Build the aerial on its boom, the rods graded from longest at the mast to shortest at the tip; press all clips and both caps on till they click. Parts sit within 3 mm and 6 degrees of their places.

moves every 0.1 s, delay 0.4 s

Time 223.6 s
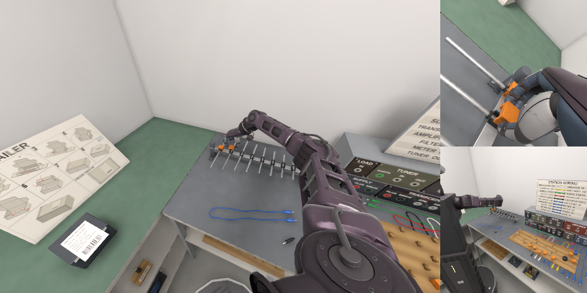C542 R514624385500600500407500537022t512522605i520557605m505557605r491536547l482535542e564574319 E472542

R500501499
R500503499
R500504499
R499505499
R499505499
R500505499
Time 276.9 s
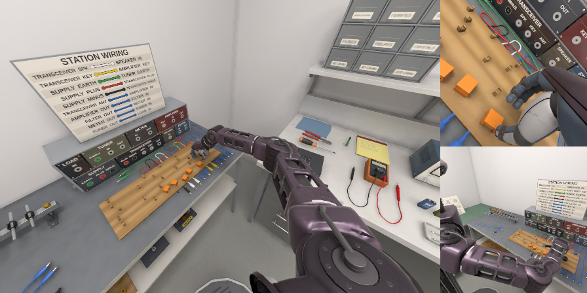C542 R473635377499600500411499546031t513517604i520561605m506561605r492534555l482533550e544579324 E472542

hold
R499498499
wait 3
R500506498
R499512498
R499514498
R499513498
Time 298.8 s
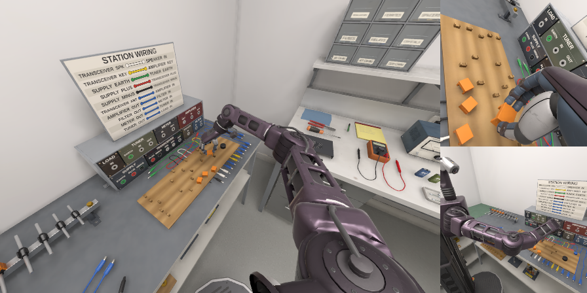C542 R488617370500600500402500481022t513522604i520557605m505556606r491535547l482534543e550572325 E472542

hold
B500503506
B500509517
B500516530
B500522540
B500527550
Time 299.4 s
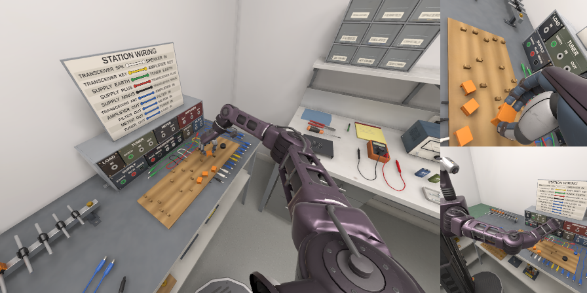C542 R487617370500600500403500476022t513522604i520557605m505556606r491535547l482535543e549572325 E472542

B499531559
B499535566
B498538571
B498540574
B498541576
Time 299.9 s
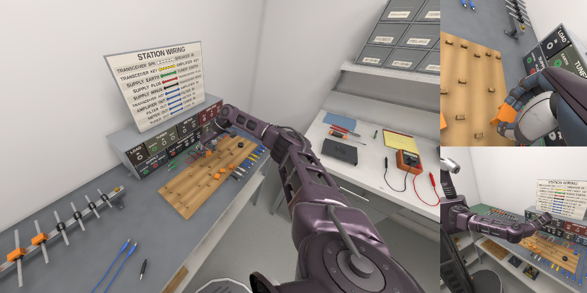C542 R487617369500600500403500476022t513522604i520557605m505556606r491535547l482535543e548572325 E472542

B499540575
B499538572
B498536569
B498532561
B499528554
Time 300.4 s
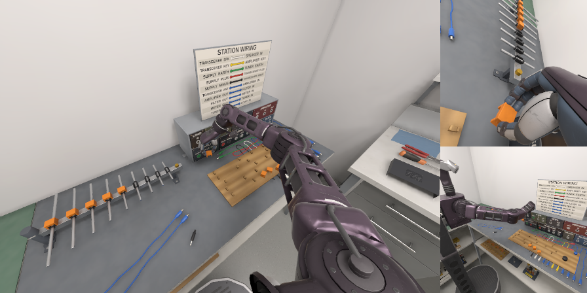C542 R487617369500600500403500476022t513522604i520557605m505556606r491535547l482535543e549572325 E472542

B500524545
B500518534
B500512523
B500506511
hold
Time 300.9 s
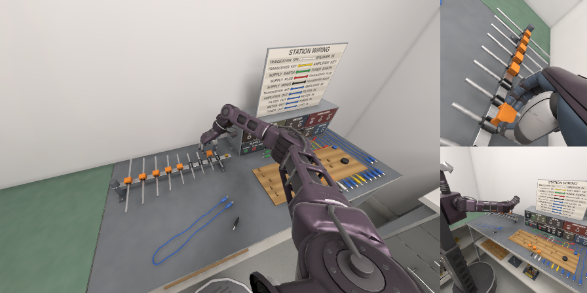C542 R488617370500600500403500476022t513522604i520557605m505556606r491535547l482535543e550572325 E472542

hold
Rt499509498r500501500
hold
hold
hold
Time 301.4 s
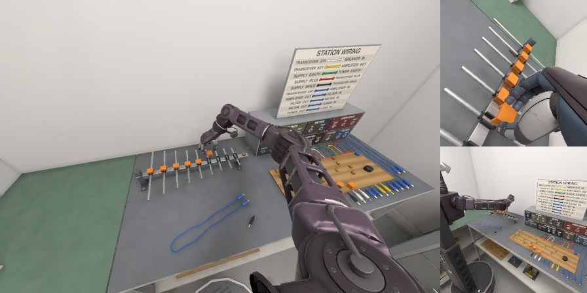C542 R488617370500600500403500476022t513522604i520557605m505556606r491535547l482535543e550572325 E472542

hold
R496504497500499500500
R493508495500498500500
R494510496500498500500t502510498
R497509498
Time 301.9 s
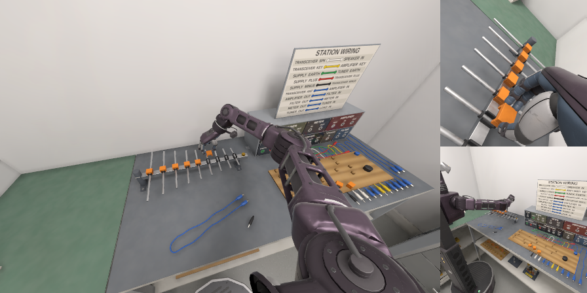C542 R487617369500600500403500476022t512522604i520556605m505556606r492536547l482535543e549572325 E472542

R499508498
R500507498
R500504499
hold
hold
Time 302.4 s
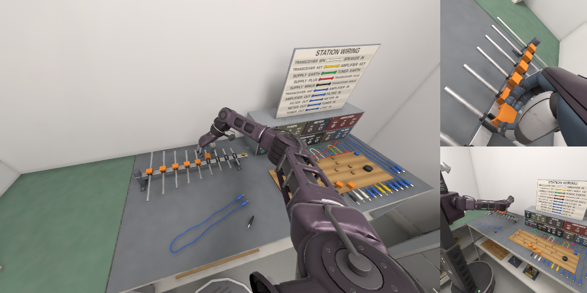C542 R485621369500600500403500474022t512522605i520556605m505556606r492536547l482535543e547574325 E472542

hold
R499501499501499500500
R499503499
R500504499500499499500
R500504498
R499505498500500500500
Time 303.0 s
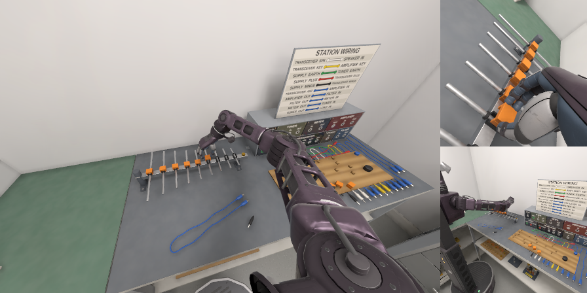C542 R485623369500600500403500474022t513522605i520556605m505556605r492536547l482535543e547575325 E472542

R499505499
R500504499
R499503498
R499502498
hold
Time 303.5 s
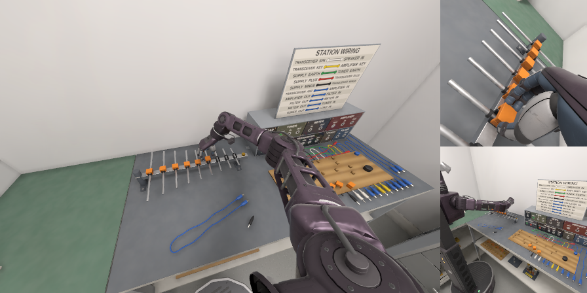C542 R485626369500600500404500473022t513522605i520556605m505556605r492536547l482535543e546576325 E472542

R499500499
hold
Rt500507498i500497499m500497499
Rt500502500i500499500m500499500
Rt500499500i500501500m500501500
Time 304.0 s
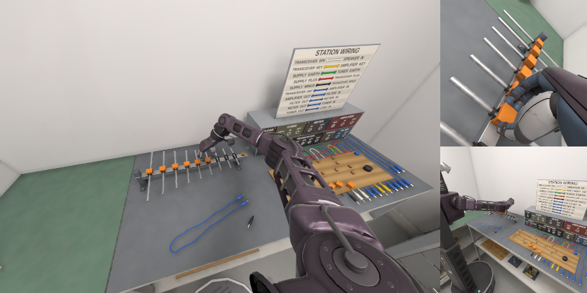C542 R485628369500600500404500473022t513522605i520556605m505556605r492536547l482535543e545577325 E472542

Rt500497500i500504500m500503500
Rt500497500i500505500m500505500
Ri500503500
Rr500500501l500500501
Rr500499504l500499503
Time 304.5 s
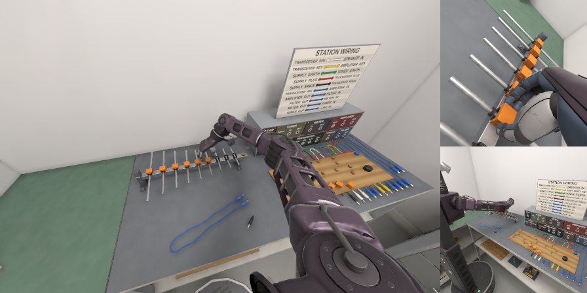C542 R485628369500600500404500473024t512520605i520556605m505556605r492536547l482535543e545577325 E472542

R500498499r500499503
R500494499r500499505l501498504
R500490498r500500503l500500503
R501491498r500500503
Rl500500501
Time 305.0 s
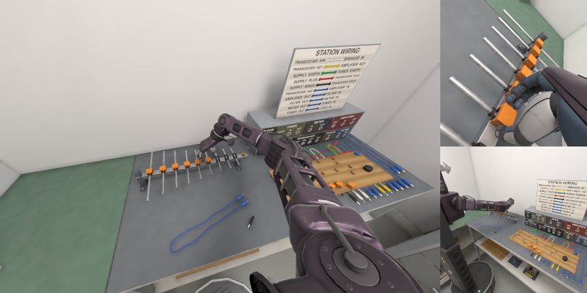C542 R485628369500600500404500473031t512517605i520561605m505561605r492536548l482535544e545577325 E472542

R500498499r500500502l500500501
Rt500506500i500495500m500495500r500499502l501499502
hold
Rt500506500i500495500m500494500
Rt500506500i500495500m500494500
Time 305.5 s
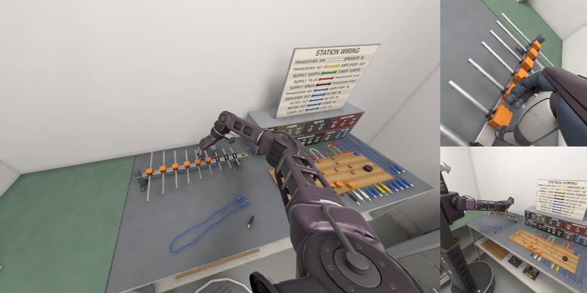C542 R485625369500600500404500473031t512517605i520561605m505561605r492535554l481534548e546576325 E472542

Rt500505500i500495500m500494500
Rt500506500i500495500m500494500
Rt500506500i500495500m500494500
Rt500506500i500495500m500494500
Rt500506500i500495500m500494500
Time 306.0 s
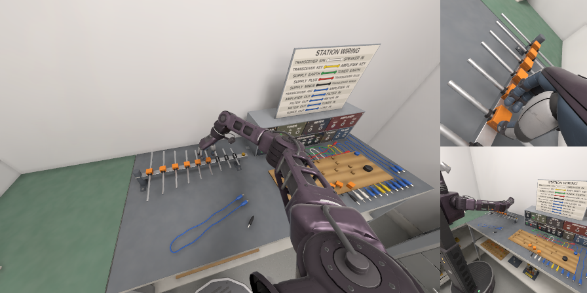C542 R485625369500600500404500473018t512524605i520554605m505554606r492534555l482533550e546576325 E472542

Rt500506500i500494500m500495500
Rt500503499i500497500m500498499
R500502499t501508498i499496499m500496498r500500499l500500499
R500505499t501508497i499496498m500496498r500500498l500500498
R500506498i499497499r500500497
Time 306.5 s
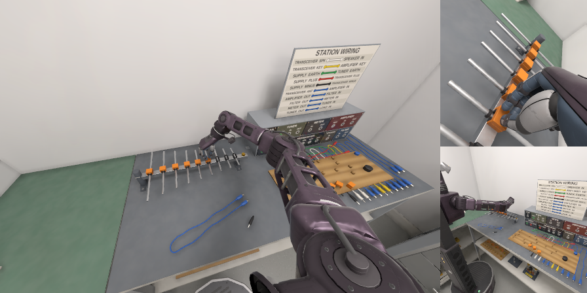C542 R485625369500600500404500473000t513533605i520547606m505545606r492534555l482533550e546576325 E472542

R499507498t500506498l500500498
R499510499t501509497i499496499m500495498r500500498l501500498
R499512499r500500498
R499515499t501508497m499496498r500500498l500501498
R499517499t500507498i499498499m499498499r500501498
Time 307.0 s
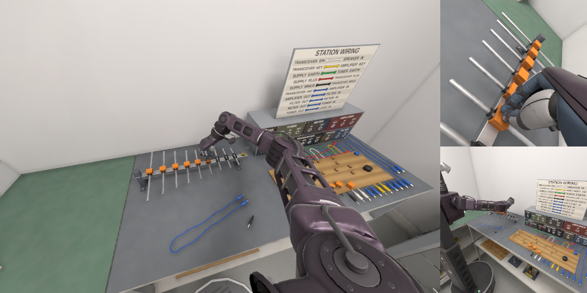C542 R485625369500600501404500473000t513536605i520543605m505542605r492534554l482533548e546576325 E472542

R499517499r500501499
R499517499t501508498m500497499
hold
Rt501507498
R498515499t501506498r500500501l500500501
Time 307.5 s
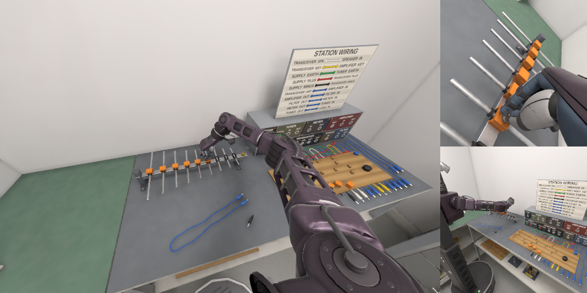C542 R485626370499600501404500473000t512536605i520542605m505542605r492534551l482534546e545577326 E472542

R499505499i500498499m500497499
R499493499499501499500
R501481499499506500500r500500501
R506473499500512501500t500505498m499497498l501500501e521486499
R510481498500518501500t500500499i500502500m500502499r500500501l500500501
R511491499500522500500t500489500i501510501m500512500r500500502l500500501
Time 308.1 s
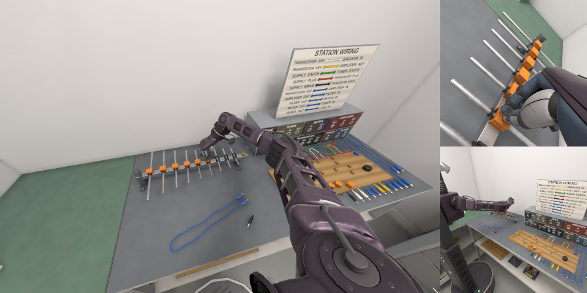C542 R486625369500600501404501473000t513537605i520543605m506542606r492535551l482534546e546576325 E472542

R511498500500522500500t500482500i500517500m500518500l500500501
R510499500500520500500t499483500m500515500l500500501
R508500499500517500500r500500502l500500501
R506500499500514500500m500503500l500500501
R505500499500511500500l500500501
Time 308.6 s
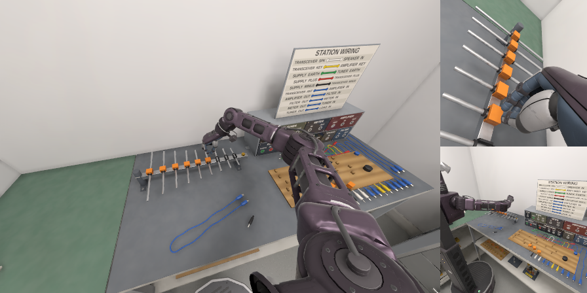C542 R490617369500600500400500502005t513532605i521549606m506549605r492534553l482534547e556572323 E472542

R503500499500508500500t500499500r500499501
R502499499l501499501
hold
R499499499
hold
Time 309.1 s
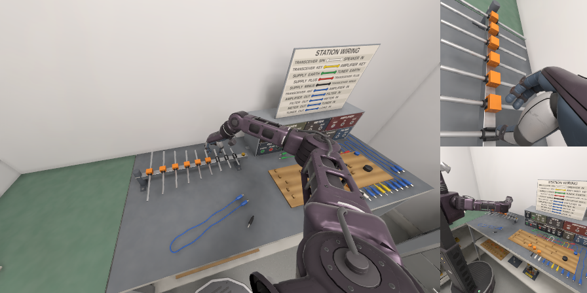C542 R494617369500600500404500529030t512518604i520561605m505561605r492534555l482534549e565571320 E472542

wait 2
B500498497
B500494489
B499488477
R502500499500501501500 B499482466
B498476454
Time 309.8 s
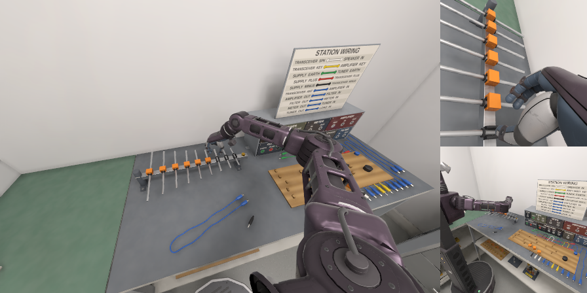C542 R494617369500600500405500531031t512518604i520561605m505561605r492533556l483533550e565571320 E472542

B497471445
B497467438
B496464431
B496462427
B496461424
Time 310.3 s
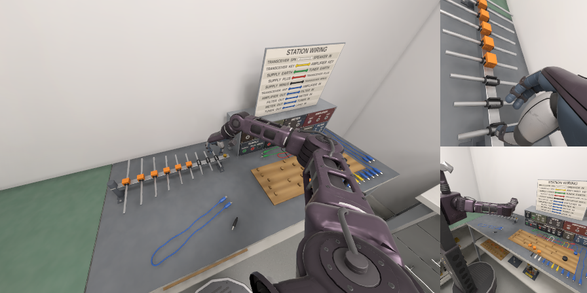C542 R495618369500600500405500532031t512518604i520561605m505561605r492533556l483533550e563571320 E472542

B496461425
B495461425
B496464431
B496467435
B497470442
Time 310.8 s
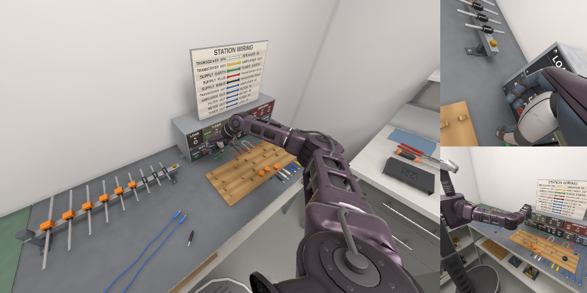C542 R494618369499600500405500532031t512518604i520561605m505561605r492533556l483533550e561571320 E472542

B498474450
B499479461
B499485472
B499492483
hold
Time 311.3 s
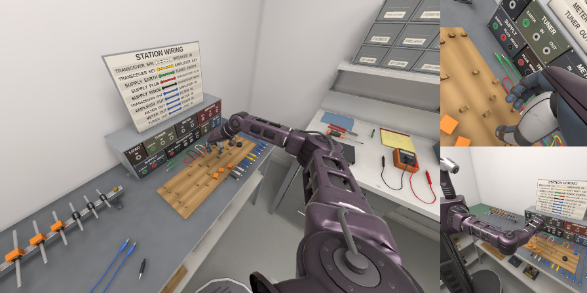C542 R494617369499600500405499532031t512518604i520561605m505561605r492533556l483533550e562571320 E472542

hold
hold
hold
hold
hold
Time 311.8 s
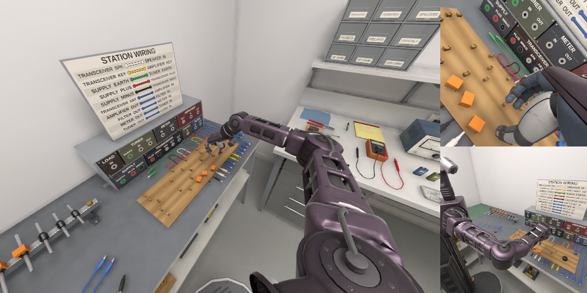C542 R494617369499600500405499532031t512518604i520561605m505561605r492533556l483533550e565571319 E472542

hold
hold
R497510499
R494521499500499500500
R494529499500498499500
R496531499
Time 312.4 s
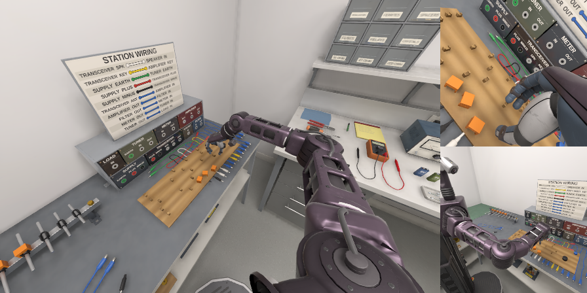C542 R494617369499600500405499532031t512518604i520561605m505561605r492533556l483533550e566571319 E472542

R497529499
R499523499
R499513499
hold
hold
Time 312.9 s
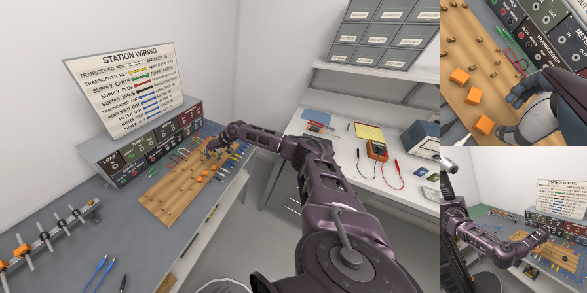C542 R492629369500600500405500530031t512518604i520561605m505561605r492533556l483533550e563576320 E472542

hold
hold
R500505498
R500512498
R500514499
R500513499
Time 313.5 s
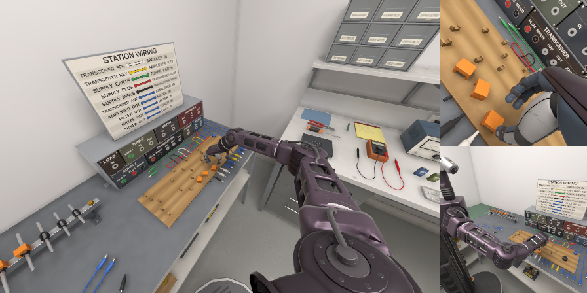C542 R492635369500600500405500530031t512518604i520561605m505561605r492533556l483533550e561579319 E472542

R499511499
R499509499t500505500i500495500m500495500
R500507499
R500504498t500505500i500495500m500495500
Rt500504500i500495500m500495500
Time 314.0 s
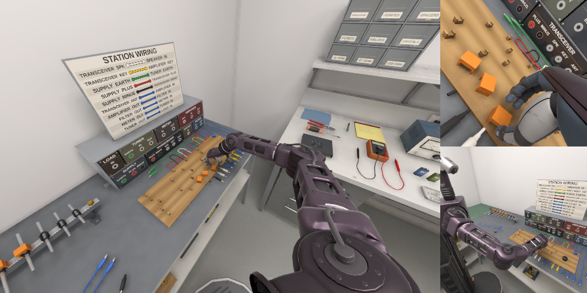C542 R492641369500600500405500530031t512518604i520561605m505561605r492533556l483533550e560582319 E472542

Rt500504500i500495500m500495500
Rt500501500i499499500m500499500
Rt501506498i499498499m500498498r500500499l500500499
Rt501510497i499497498m500497498r500500497l500500498
hold
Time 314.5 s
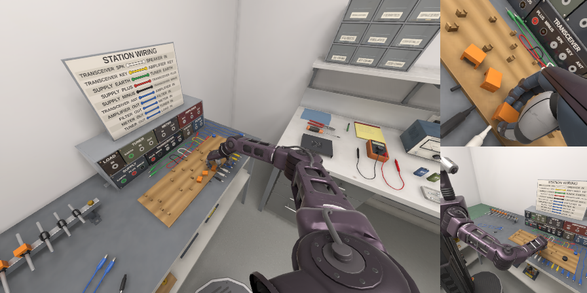C542 R492644369500600500405500530020t512522605i520555606m505555606r492533556l483533550e559583318 E472542

R499498499i499495499m499495499r500500497l501500498
R499489499l501500498
R499479499r500500498
R496468499500501500500m500495498r500500498l500500498e506483504
R491461499500502500500
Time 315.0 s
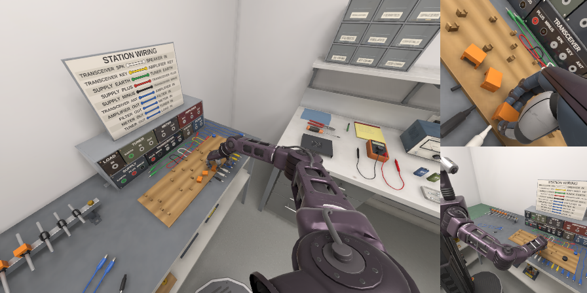C542 R492644369500600500405500530018t513524604i520555605m506554605r492533554l482533548e559583318 E472542

R477459497500504500500r500500498l500500498
R462460496500507500500
R450470494500509500500
R444480491500510500500t500509498r499501499l500501499
R440488487500511500500
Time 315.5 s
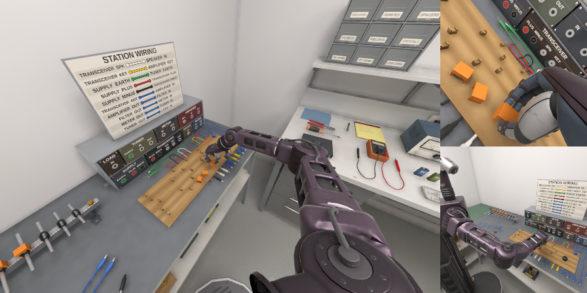C542 R490632369500600500405500531018t513523604i519554605m505554605r492533551l483533545e561577320 E472542

R440494484500511500500
R442497481501511501500e455501503
R442499478501511501500i500495499r500501499l500501499e452500500
R445499476500510500500e451500497
R450500475500510500500e453501494
